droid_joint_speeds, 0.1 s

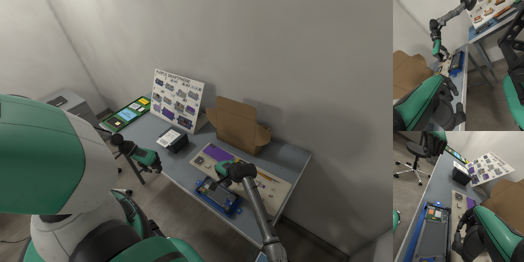R joints 48 40 -57 107 68 -61 -18, 442 -26 60, 0 3 -100, 33 94 3, 2, tips 18 34 107, 18 56 108, 7 45 63, -10 43 56, -22 42 51. L joints 28 110 -63 141 128 -15 -70, 272 233 72, 6 -12 -99, -48 87 -13, 8, tips 17 -31 106, 18 -63 107, 6 -44 74, -10 -40 66, -21 -39 60. Torso joints 270. Base. Camera 124 -321 760, 45 58 -67, 70 -70 -14

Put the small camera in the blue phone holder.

[0.16, -0.31, -0.15, -0.24, 0.31, -0.21, -0.67, 1.00, 0.000, 0.000, 0.000, 0.000, 0.000, 0.000, 0.000, 0.000, 0.000, 0.000, 0.000, 0.000, 0.000, 0.000, 0.000, 0.01, 0.00, -0.01, 0.00, 0.01, 0.00, -0.01, 0.91, 0.000, 0.000, 0.000, 0.000, 0.000, 0.000, 0.000, 0.000, 0.000, 0.000, 0.000, 0.000, 0.000, 0.000, 0.000, 0.000, 0.000, 0.000, 0.00]
